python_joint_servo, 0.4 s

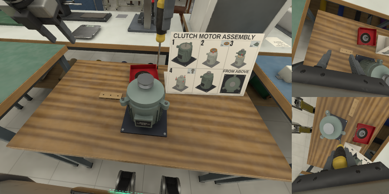R joints 118 5 -93 62 -65 102 -65, 474 3 374, -1 0 -100, 83 56 -1, 29. L joints 108 68 -86 109 -93 90 43, 468 320 319, 41 2 -91, 3 -100 0, 56. Torso joints 363. Base. Head 6 51. Camera 116 8 490, 63 7 -78, 11 -99 0
right.servo_j([2.054, 0.085, -1.629, 1.078, -1.126, 1.785, -1.137])
right.gripper.move(0.029)
left.servo_j([1.885, 1.188, -1.493, 1.908, -1.625, 1.577, 0.743])
left.gripper.move(0.056)
torso.move(0.363)
base.move(0.000, 0.000, 0.000)
head.move(0.107, 0.888)

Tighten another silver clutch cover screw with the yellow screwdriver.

right.servo_j([1.992, -0.045, -1.533, 0.917, -1.239, 1.838, -2.124])
right.gripper.move(0.000)
left.servo_j([1.884, 1.189, -1.493, 1.908, -1.625, 1.576, 0.744])
